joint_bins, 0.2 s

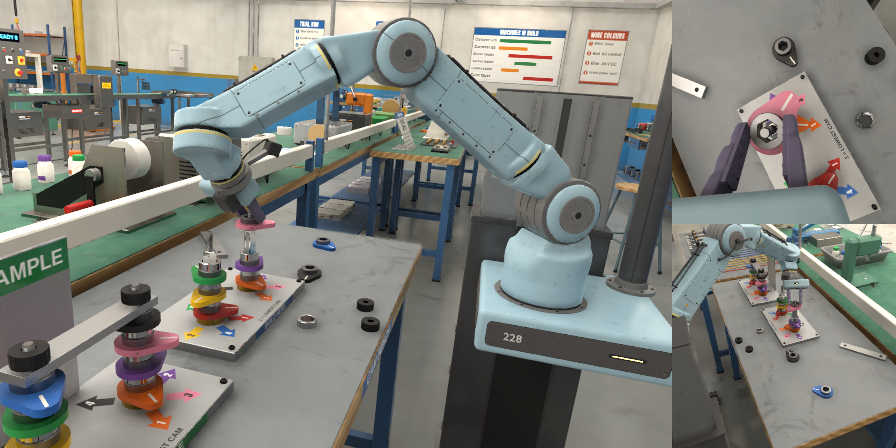R joints 62 48 -1 74 -60 107 -71, 232 -514 162, -61 20 -77, 31 95 0, 34. Torso joints 496. Camera 1038 -144 404, -93 -26 -27, -28 96 6

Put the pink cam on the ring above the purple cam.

128 130 128 127 129 127 129 85 128
